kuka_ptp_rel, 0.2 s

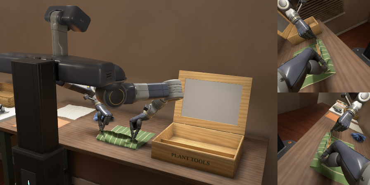R joints 31 85 -117 62 -37 64 106, 477 -112 894, -29 0 -96, 0 100 0, 0, tips 14 41 125, 16 53 126, 6 45 63, -10 43 56, -22 42 51. L joints 31 84 -114 62 -40 65 108, 478 107 894, -29 0 -96, 0 100 0, 0, tips 13 -41 125, 16 -53 126, 6 -45 63, -10 -43 56, -22 -42 51. Torso joints 619. Base. Camera -863 -817 1538, 86 44 -25, 46 -89 2

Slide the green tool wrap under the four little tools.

R: PTP_REL {A1 -4.74, A2 -3.08, A3 0.42, A4 -10.53, A5 1.73, A6 6.54, A7 -1.65}
R: SET_thumb({thumb_x 0.1, thumb_y -2.1, thumb_z 1.2})
R: SET_index({index_x -0.6, index_y 1.9, index_z 1.6})
L: PTP_REL {A1 -4.63, A2 -2.98, A3 0.60, A4 -10.32, A5 1.89, A6 6.27, A7 -2.06}
